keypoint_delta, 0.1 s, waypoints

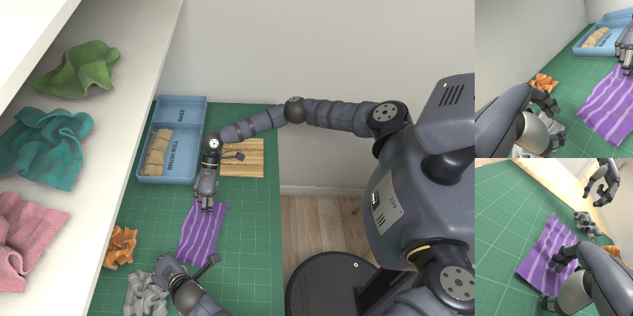R -94 1038 635, -3 99 -12, -21 -12 -97, 44, tips 15 18 124, 24 77 125, 6 77 125, -10 40 66, -21 39 59. L -170 946 359, 2 95 31, 78 17 -60, 29, tips 15 -25 124, 23 -69 125, 7 -69 125, -10 -40 66, -22 -39 59. Base. Camera 1840, 0 78 63, 100 0 0

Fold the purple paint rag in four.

R499504493501498508503505516t500500500i500500500m500500500r500500500l500501499 L500500500497499503504501497t500500500i500501500m500501500r500500500l500500500 B500500500
